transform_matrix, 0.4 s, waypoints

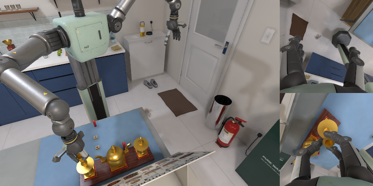R 566 -445 230, 0 0 -100, -96 -29 0, 26, tips 0 -17 144, 23 2 146, 0 27 147, -23 5 146. L 456 471 517, 0 0 -100, 0 -100 0, 126, tips 0 76 145, 23 -74 147, 0 -74 147, -23 -74 147. Base. Camera 1035 -498 906, -54 56 -63, 74 68 -3
right matrix: 0.286 -0.958 0.000 0.566 -0.958 -0.286 -0.001 -0.445 0.001 0.001 -1.000 0.230; gripper: 0.026; thumb: 0.000 -0.017 0.144; index: 0.023 0.002 0.146; middle: 0.000 0.027 0.147; ring: -0.023 0.005 0.146
left matrix: 1.000 0.000 -0.002 0.456 0.000 -1.000 -0.001 0.471 -0.002 0.001 -1.000 0.517; gripper: 0.126; thumb: 0.000 0.076 0.145; index: 0.023 -0.074 0.147; middle: 0.000 -0.074 0.147; ring: -0.023 -0.074 0.147
base: 0.000 0.000 0.000

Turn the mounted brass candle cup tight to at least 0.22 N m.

right matrix: -0.550 -0.835 -0.003 0.565 -0.835 0.550 0.000 -0.449 0.001 0.002 -1.000 0.230; gripper: 0.012; thumb: 0.000 -0.008 0.141; index: 0.023 0.001 0.145; middle: 0.000 0.019 0.145; ring: -0.023 0.004 0.145
left matrix: 1.000 0.000 -0.002 0.455 0.000 -1.000 -0.001 0.471 -0.002 0.001 -1.000 0.517
